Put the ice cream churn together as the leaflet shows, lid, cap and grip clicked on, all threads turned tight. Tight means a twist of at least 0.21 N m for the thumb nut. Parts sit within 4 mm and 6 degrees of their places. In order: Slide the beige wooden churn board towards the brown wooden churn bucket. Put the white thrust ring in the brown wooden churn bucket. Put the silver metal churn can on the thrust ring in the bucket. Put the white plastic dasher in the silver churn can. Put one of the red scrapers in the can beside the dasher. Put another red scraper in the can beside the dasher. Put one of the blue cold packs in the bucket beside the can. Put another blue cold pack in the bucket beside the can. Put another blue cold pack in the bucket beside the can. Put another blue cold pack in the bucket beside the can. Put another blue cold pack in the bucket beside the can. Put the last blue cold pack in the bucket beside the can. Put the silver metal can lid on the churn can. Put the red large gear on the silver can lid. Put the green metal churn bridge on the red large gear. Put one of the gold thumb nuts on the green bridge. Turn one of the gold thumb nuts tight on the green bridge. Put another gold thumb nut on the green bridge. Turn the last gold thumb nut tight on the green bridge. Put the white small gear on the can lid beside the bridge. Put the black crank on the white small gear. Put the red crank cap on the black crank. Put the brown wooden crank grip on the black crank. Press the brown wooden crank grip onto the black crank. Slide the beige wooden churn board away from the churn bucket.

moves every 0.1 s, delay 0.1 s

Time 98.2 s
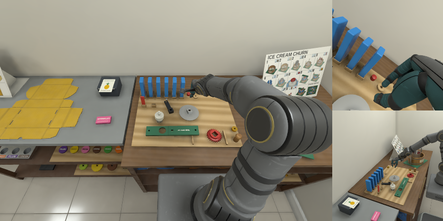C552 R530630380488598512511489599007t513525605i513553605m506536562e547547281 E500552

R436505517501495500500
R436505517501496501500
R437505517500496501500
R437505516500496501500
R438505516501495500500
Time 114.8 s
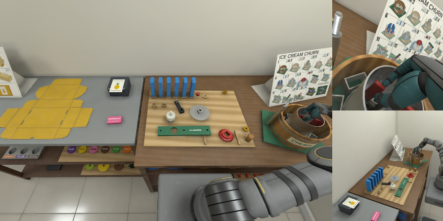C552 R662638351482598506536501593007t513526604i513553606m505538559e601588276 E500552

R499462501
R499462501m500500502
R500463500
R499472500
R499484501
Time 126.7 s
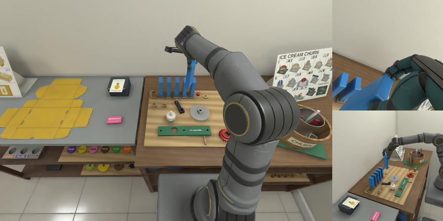C552 R534597390506599513552486584043t514510604i520565605m505565605e540549287 E500552

R562499471499519500500t500523496
R562499471499519500500
R563499471499519500500
R563499471499519500500
R562499471499519500500
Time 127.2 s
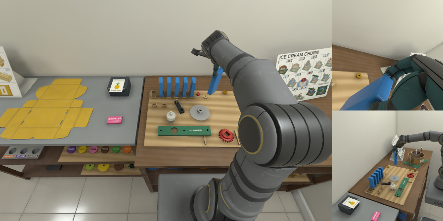C552 R561597378509599510574487566043t513510604i520565605m505565605e542545276 E500552

R562499472500519500500
R562500471500519500500
R562499471500519500500
R561500471499519500500
R562499472499519500500
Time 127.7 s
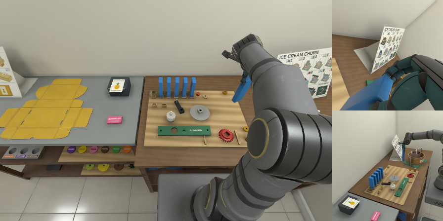C552 R588597365511599507589487543043t513509604i520565605m505565605e543544272 E500552

R562499472500519500500
R562499472500519500500
R562499471500519500500
R562500471500519500500
R562500471500519500500
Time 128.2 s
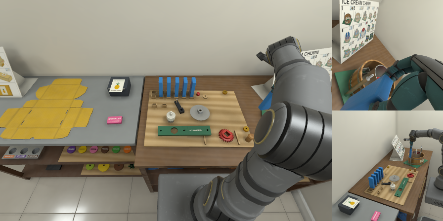C552 R615597352512599504598488516043t513509604i520565605m505565605e547545274 E500552

R562500471500519500500
R562499472500519500500
R562499472500519500500
R561499471500519500500
R560501471500518500500
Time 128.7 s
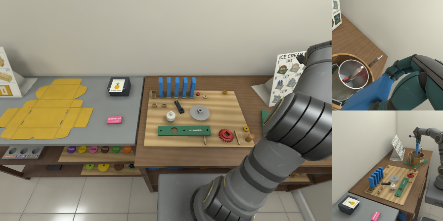C552 R642597340511599500599489487043t513509604i520565605m505565605e556549282 E500552

R554511474499516500500e534520516
R546522479499514500500
R529529487500509499500
R514529494
R502520499
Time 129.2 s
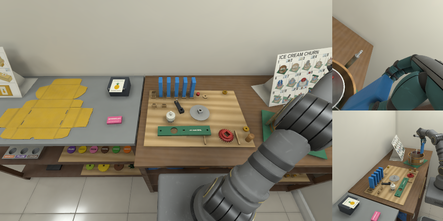C552 R661604330510599497594489467043t513509604i520565605m505565605e569557289 E500552

hold
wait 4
R499499501
hold
R499500501
hold
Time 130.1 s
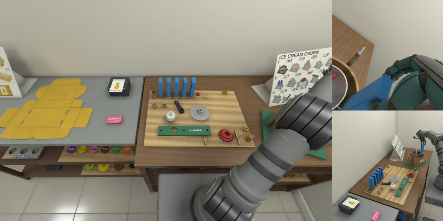C552 R662608330511599498594489466043t513509604i520565605m505565605e569557289 E500552

Rt503523496i499489498m499489497
hold
hold
R499502500
R499505500500499500500
R499514499
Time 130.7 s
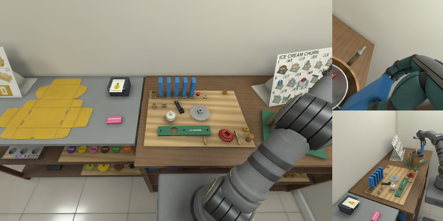C552 R661609330511599498594489466043t514509604i520565605m505565605e569557289 E500552

R499522500t500523496
R499529500499499500500
R499530500
R500530500
R500529500
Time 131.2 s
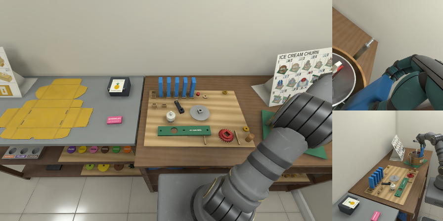C552 R661619330511599497594488468043t513509604i520565605m505565605e569558290 E500552

R500526500
R499519500
R499511500
hold
hold
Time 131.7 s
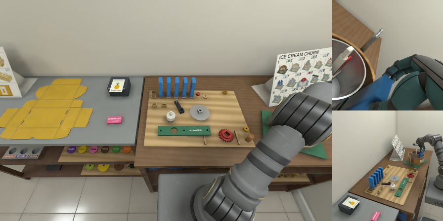C552 R661628330511599497594488468043t513509604i520565605m505565605e570560293 E500552

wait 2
R501501501501500500500
R501503501
R501505501
R500505500
R500504500
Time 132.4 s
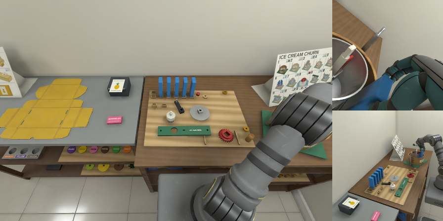C552 R661630330511599498594489468043t513509604i520565605m505565605e571560293 E500552

R500504500
R500505500
R500506500
R500506500
R499506501
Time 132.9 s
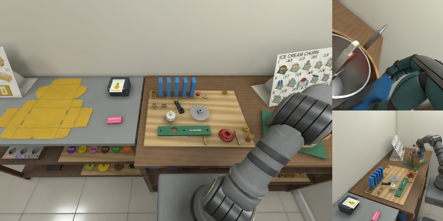C552 R662632330511599498594489468043t513509604i520565605m505565605e571561294 E500552

R499506501
R499506501
R500505500
R500505500
R500505500
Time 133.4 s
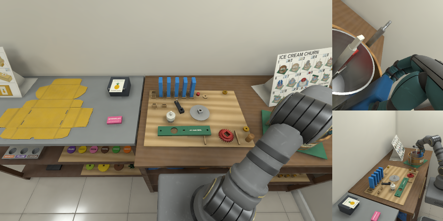C552 R661635330511599498594489468043t513509604i520565605m505565605e571562294 E500552

R499506501
R499506501t500523496m500489497
R500506501
R500506500
R500505500
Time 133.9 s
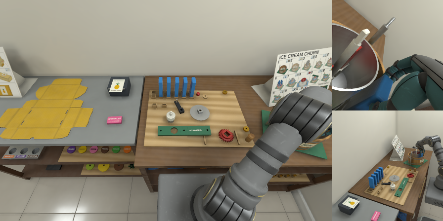C552 R661638330511599498594489468043t512509604i520565605m505565605e572562295 E500552

hold
R500501500
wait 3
Rt501518498i500492499m500492498
Rt500506500i500497500m500497500
Rt500499500i500501500m500501500
Rt500499500i500502500
Rt500499500i500502500m500502500
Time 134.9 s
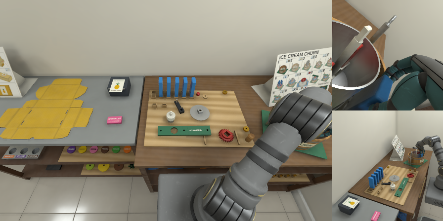C552 R661639330511599498594489468047t512507604i520566605m505566605e572563296 E500552

Rt500498500i500502500m500502500
Rt500496500i500506500m500506500
R500500501t501492500i500511500m500511500
Rt501494500
Rt501497500
R500498500
R500492500t500501500
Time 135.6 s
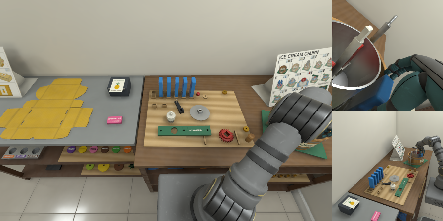C552 R661639330511599498594489468065t513500605i521577605m505577605e572563296 E500552

R498483501
R489475506500497500500
R478472511500493500500
R462479519500488499500
R451488525500485499500
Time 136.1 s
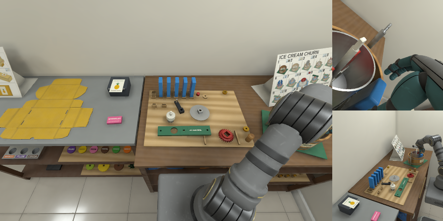C552 R660634331511599498595489470065t513500605i520578605m505578605e569559293 E500552

R444496529500482500500
R442498530500481500500
R442499530500481500500
R442499530500481500500
R442499529499482501500
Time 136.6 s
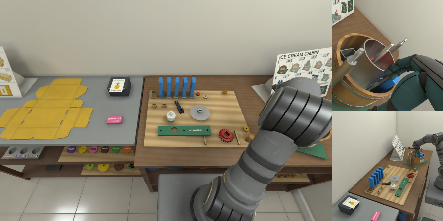C552 R638629342513599501599487493065t513501605i520578605m505578605e557551288 E500552

R442499529499482501500
R442499530500481500500
R442500530500481500500
R442500530500481500500
R443499529500482500500
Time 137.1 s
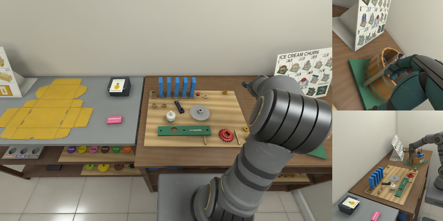C552 R610629356512599505596487524065t513501605i520578605m505578605e549548283 E500552

R443499530500481500500
R443499530500481500500
R443499530500481500500
R443499530500481500500e496501504
R442499529500481500500
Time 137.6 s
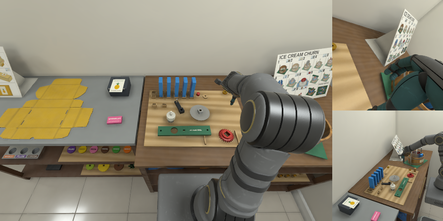C552 R585628369511599508585486550065t513501605i520578605m505578605e545547283 E500552

R443499529500481500500
R442499530500481500500
R443499530500481501500
R442499530500481501500
R443499530500481500500
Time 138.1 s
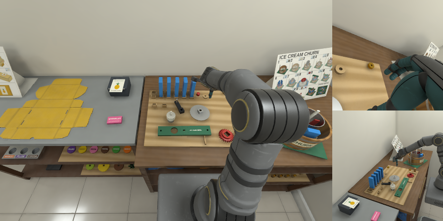C552 R559628382509599510568486572065t513501605i520578605m505578605e543549287 E500552

R443499530500481500500
R443499530501481500500
R444499529501482500500
R443499529501481500500
R443499529500481500500
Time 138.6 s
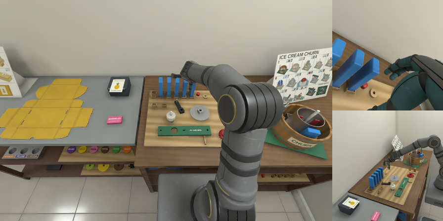C552 R534628395506599512545486588065t513501605i520578605m505578605e539553295 E500552

R443498530500481500500
R443498530500481500500
R443499530501481500500
R444499530501481500500e491531530
R446501528501482501500e490535529
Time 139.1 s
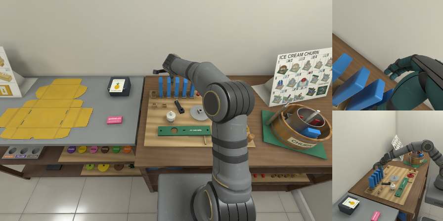C552 R509627408503599513518487597065t513501605i520578605m505578605e535562306 E500552

R463506520500488501500
R481512511500493501500
R494511504
R500506501501499500500
hold
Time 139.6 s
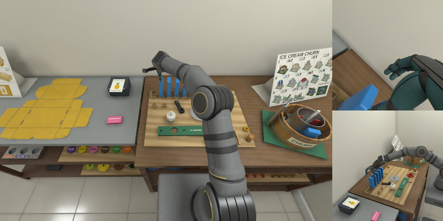C552 R494630415500599513501487599065t513501605i520578605m505578605e532573315 E500552

hold
hold
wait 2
R502499499
hold
hold
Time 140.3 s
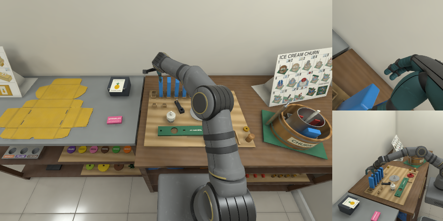C552 R494631415500599514501486599065t513501605i520578605m505578605e532573315 E500552

hold
hold
R500507499
R500513499
R499518498500499500500
R500518499
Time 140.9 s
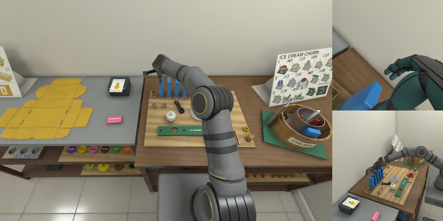C552 R494633415500599514501486599065t513501605i520578605m505578605e532573315 E500552

R501517499
R501515500
R501510500
hold
hold
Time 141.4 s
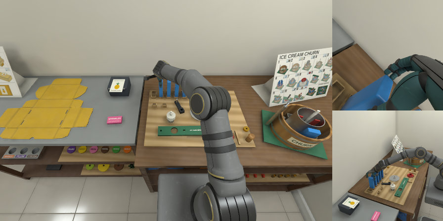C552 R494640415500599514500486599065t513501605i520578605m505578605e531574316 E500552

hold
Rt500502500i500497500m500497500
Rt500508500i500492500m500492500
Rt500512500i500488500m500488500
Rt500511500i500489500m500489500
Rt500502500i499499500m500499500
Rt500508499i499497499m500498499
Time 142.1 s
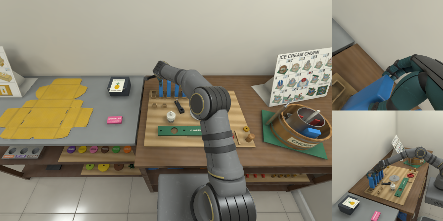C552 R494640415500599514500486599046t513509605i521568605m505568605e531574316 E500552

Rt501517498i499493499m500494498
Rt501521497i499490499m500490498
R501498500i499490499
R501493500t502522496i499487499m500488498
R501488500i499487498
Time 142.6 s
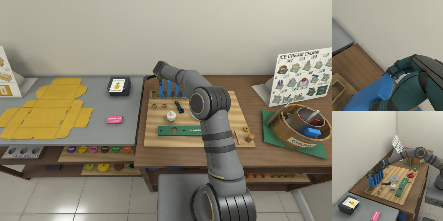C552 R494640415500599514500486599043t513511605i520567605m505567605e531574316 E500552

R500483500
R501481500i499488498
R501480500
R501481500
R501487500
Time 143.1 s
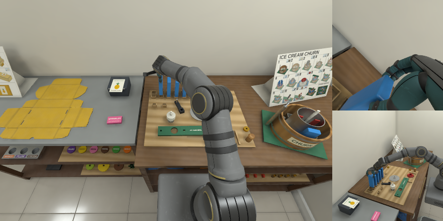C552 R493633415500599514500486599043t513511605i520566605m505566605e532573315 E500552

hold
hold
hold
R501488499
R501475499
R501456500
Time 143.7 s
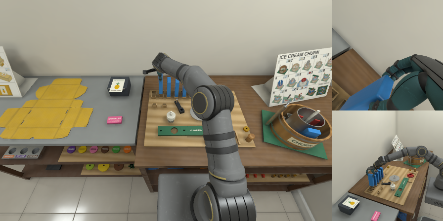C552 R494631415500599514500486599043t513511605i520566605m505566605e532572314 E500552

R501444500
R501436500
R501434499
R503434498
R508437496
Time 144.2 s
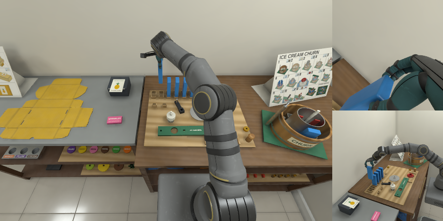C552 R494610415500599514500486599043t513511605i520566605m505566605e532569312 E500552

R523449490
R539464483500499500500
R554480477500498500500t501523495e545460468
R559491473e546462461
R560498472499498500500
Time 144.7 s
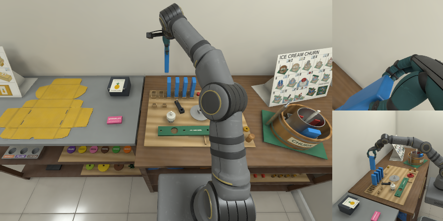C552 R505588410500599514499486599043t513511605i520566605m505566605e537563307 E500552

R560500472499498500500
R560500472499498500500
R560499472499498500500
R560499472499498500500
R560500473499498500500
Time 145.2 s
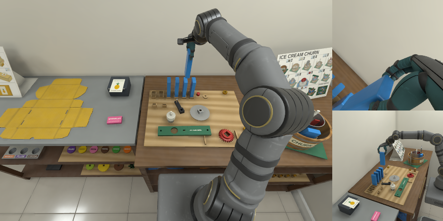C552 R530587398500599514496486599043t513511605i520566605m505566605e551551289 E500552

R561500474500498500500
R561500474499498500500
R561499473499498500500
R561500473499498500500
R560500473500498500500
